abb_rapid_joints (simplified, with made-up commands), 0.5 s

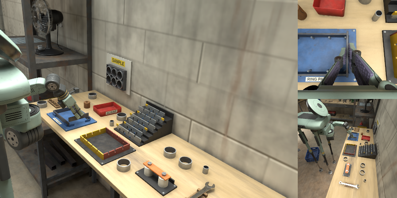R joints -110 91 63 141 85 78 -34, 563 180 64, 53 -1 -85, 0 -100 1, 5. Torso joints 573. Camera -44 -997 697, 65 67 -37, 74 -67 7
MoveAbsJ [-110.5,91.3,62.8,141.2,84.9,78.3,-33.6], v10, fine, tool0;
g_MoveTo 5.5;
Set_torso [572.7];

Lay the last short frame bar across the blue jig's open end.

MoveAbsJ [-111.1,89.6,66.3,142.6,88.3,77.0,-33.6], v50, fine, tool0;
g_MoveTo 0.0;
